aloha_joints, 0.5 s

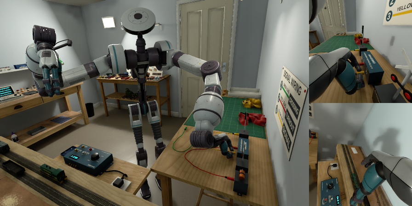R joints 23 74 25 121 77 -96 23, 503 -514 454, 0 0 -100, 100 0 0, 119, tips 21 -14 152, 30 130 154, 6 130 155. L joints 93 16 -120 63 -106 109 18, 753 260 27, 27 51 -82, 74 -65 -15, 0, tips 24 -43 133, 27 -69 135, 9 -56 78. Torso joints 546. Base. Camera 1325 -326 616, -89 28 -35, 32 94 -8
[1.628, 0.275, -2.086, 1.095, -1.848, 1.903, 0.316, 0.00, 0.024, -0.043, 0.133, 0.027, -0.069, 0.135, 0.009, -0.056, 0.078, 0.410, 1.296, 0.440, 2.106, 1.346, -1.679, 0.404, 1.00, 0.021, -0.014, 0.152, 0.030, 0.130, 0.154, 0.006, 0.130, 0.155, 0.546, 0.000, 0.000, 0.000]

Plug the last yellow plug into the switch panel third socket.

[1.630, 0.278, -2.095, 1.079, -1.863, 1.885, 0.284, 0.00, 0.027, -0.062, 0.123, 0.032, -0.050, 0.124, 0.009, -0.056, 0.079, 0.412, 1.300, 0.434, 2.105, 1.347, -1.675, 0.406, 1.00, 0.021, -0.014, 0.152, 0.030, 0.130, 0.154, 0.006, 0.130, 0.155, 0.546, 0.000, 0.000, 0.000]
